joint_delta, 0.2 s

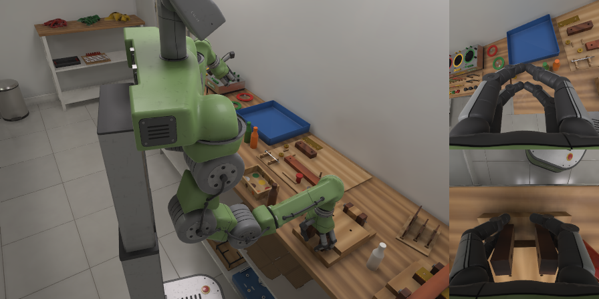R joints -7 -19 61 63 132 132 32, 470 -147 47, 1 0 -100, -30 96 0, 31, tips 18 -30 146, 18 17 143, -18 47 147, -18 -46 146. L joints 66 -19 76 93 80 -140 96, 352 551 359, 61 35 -71, 13 -93 -35, 0, tips 18 9 145, 18 -4 146, -18 -7 146, -18 6 146. Torso joints 777. Base. Camera -64 -740 961, 24 77 -59, 96 -27 4

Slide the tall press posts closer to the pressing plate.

R500500500500499500500537t500488501i500525504m500493500r500506500 Lt500497499i500504499m500504498r500497498 B500500500
